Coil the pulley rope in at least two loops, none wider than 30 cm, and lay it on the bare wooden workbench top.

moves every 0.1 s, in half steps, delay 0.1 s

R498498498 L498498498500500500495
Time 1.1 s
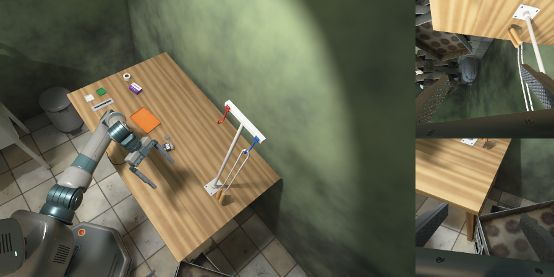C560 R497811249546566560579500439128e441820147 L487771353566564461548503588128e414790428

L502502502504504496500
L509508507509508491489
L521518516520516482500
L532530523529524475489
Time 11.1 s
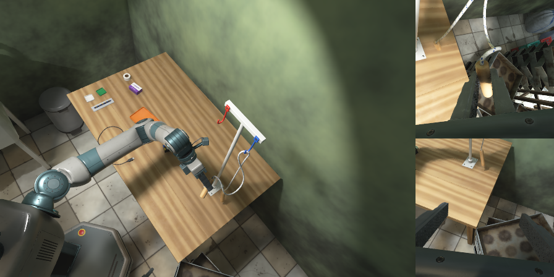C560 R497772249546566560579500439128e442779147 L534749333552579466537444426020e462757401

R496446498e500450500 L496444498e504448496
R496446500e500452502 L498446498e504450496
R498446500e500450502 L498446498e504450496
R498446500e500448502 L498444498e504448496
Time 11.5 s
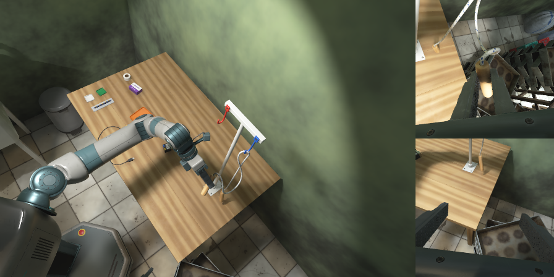C560 R497764249546566560579500439128e442773147 L534741333552579466537444426020e462750401

R498446498e498450500 L496446498e502448498
R496444498e500448500 L496442498e502446496
R496446498e498450500 L496446500e502450498
R496446498e498448500 L496444500e502448496
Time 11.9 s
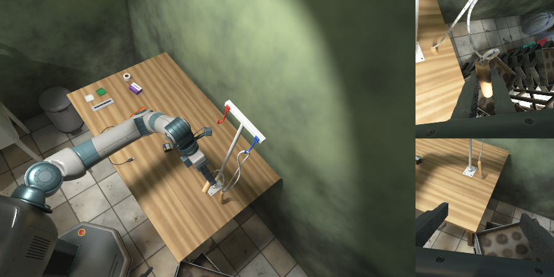C560 R497755249546566560579500439128e442764147 L534733333552579466537444426020e462741401

R498444498e500446500 L496442498e502446496
R498444498e500446500 L496442498e504446496
R496444500e500448500 L496444498e504448496
R496446500e500450500 L496446498e502448496
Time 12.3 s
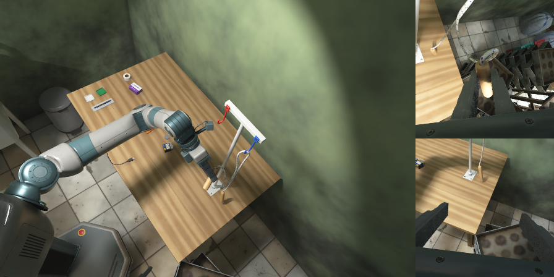C560 R497745249546566560579500439128e442752147 L534722333552579466537444426020e462730401

R496446500e500450502 L498446498e504448496
R496448498e498452500 L496446498e502450496
R496446498e500450500 L496444500e504448496
R498448498e500452500 L496446498e504452496
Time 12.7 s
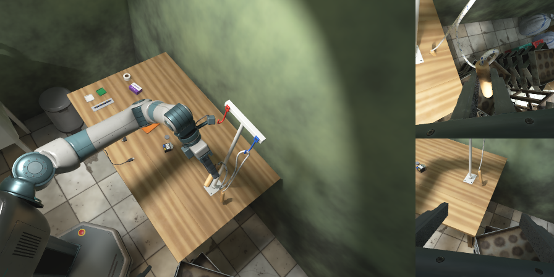C560 R497736249546566560579500439128e442744147 L534713333552579466537444426020e462721401

R498450498e500452500 L496450498e504452496
R498454498e498456502 L498454498e502456496
R496458498e494458499 L498458498e498456500
R496466498e494466499 L496466498e498464500
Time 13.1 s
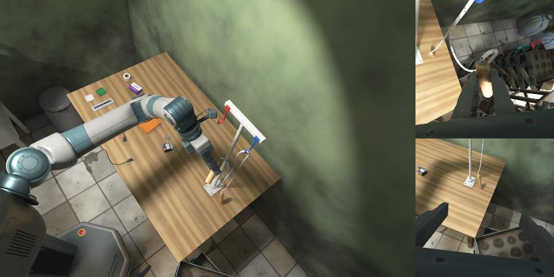C560 R497728249546566560579500439128e442736147 L534705333552579466537444426020e462713401

R496474500e496476500 L496474498e500474498
hold
hold
R498496498
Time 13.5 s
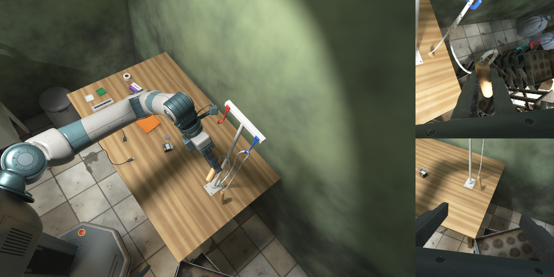C560 R497724249546566560579500439128e441733147 L534702333552579466537444426020e461710401

hold
hold
hold
hold
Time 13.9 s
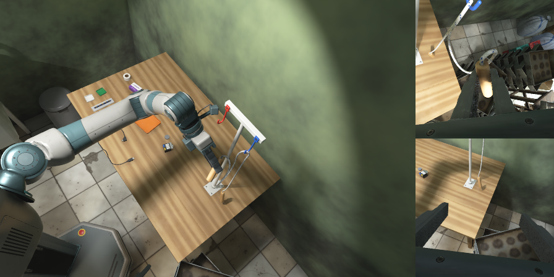C560 R497724249546566560579500439128e441733147 L534702333552579466537444426020e461710401

hold
L496496500
hold
hold
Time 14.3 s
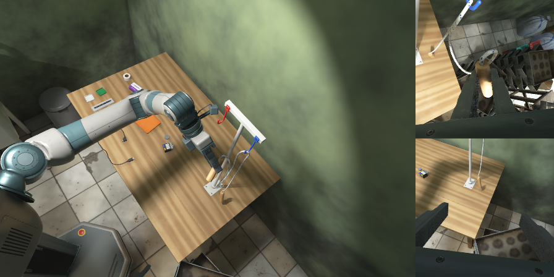C560 R497724249546566560579500439128e441733147 L534702334552579466537444426020e461710401

L498442496491492487500e495470512
L503386492480486474500e494456516
L503340490473480465500
L503330488473482467500
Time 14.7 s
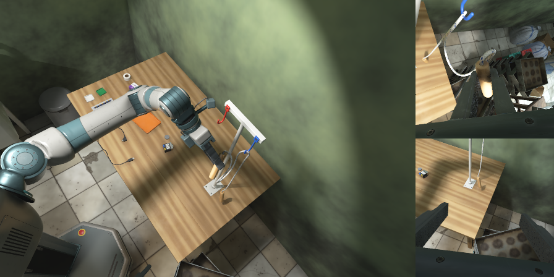C560 R497724249546566560579500439128e441733147 L535687333562569464535434434020e461704403

L507328493476482474500
L514332497482482480500
L522336504483482484500e542414464
L529338509485482487500e534404463
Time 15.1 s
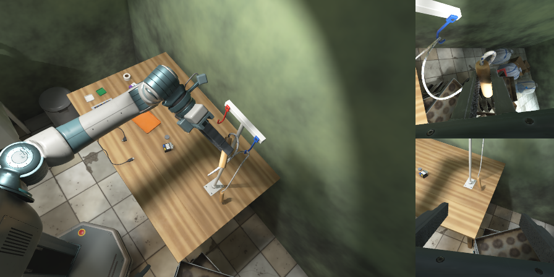C560 R497724249546566560579500439128e441733147 L537659333574556464532422446020e467692398

L531340515485482487500
L531344515485484487500
L531348515485484485500
L531350515487484485500
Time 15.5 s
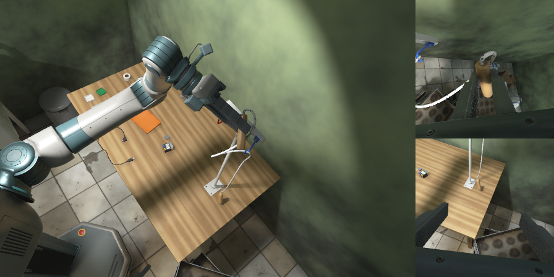C560 R497724249546566560579500439128e441732147 L543633335581548466532416456020e472676391

L531354515488484483500
L529354515488484483500
L529358515488486483500
L529362511488486483500e509424447
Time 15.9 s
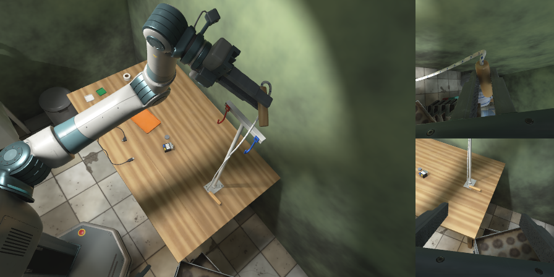C560 R497724249546566560579500439128e441732147 L549609338587539471528411465020e474661383

L539378494489488485500e512430437
L553398473491490487500e517440427
L566434444495492489500
L565466426
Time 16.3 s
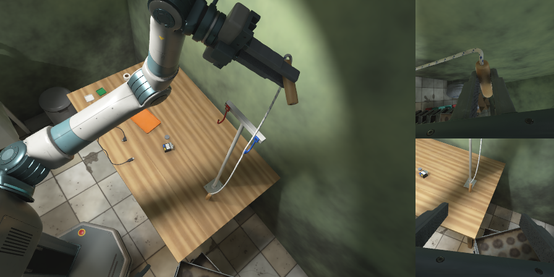C560 R497724249546566560579500439128e441732147 L558591336591531473524407472020e476649372

L536498417
L500516422
L452528439500504498500
L418538456500512500500
